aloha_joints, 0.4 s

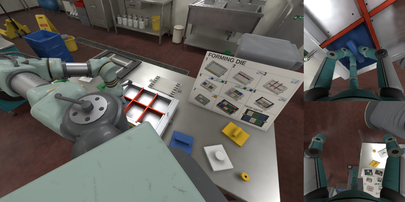R joints 125 67 -94 120 -115 136 95, 351 -336 336, 0 0 -100, 0 100 0, 142, tips 0 -82 147, 71 41 147, -71 41 147. L joints 91 123 -113 124 -125 84 -83, 140 541 41, 3 -4 -100, 46 -88 5, 9, tips 0 18 146, 5 -8 142, -6 -8 142. Torso joints 437. Base. Head 58 50. Camera 64 66 589, 34 55 -76, 85 -53 0
[1.595, 2.140, -1.969, 2.172, -2.188, 1.467, -1.452, 0.06, 0.000, 0.018, 0.146, 0.005, -0.008, 0.142, -0.006, -0.008, 0.142, 2.179, 1.164, -1.641, 2.088, -2.004, 2.382, 1.659, 1.00, 0.000, -0.082, 0.147, 0.071, 0.041, 0.147, -0.071, 0.041, 0.147, 0.437, 0.000, 0.000, 0.000, 1.009, 0.868]

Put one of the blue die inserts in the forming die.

[1.595, 2.139, -1.970, 2.172, -2.187, 1.466, -1.452, 0.11, 0.000, 0.022, 0.147, 0.009, -0.010, 0.143, -0.009, -0.010, 0.143, 2.179, 1.164, -1.641, 2.088, -2.005, 2.382, 1.660, 1.00, 0.000, -0.082, 0.147, 0.071, 0.041, 0.147, -0.071, 0.041, 0.147, 0.438, 0.000, 0.000, 0.000, 1.008, 0.868]
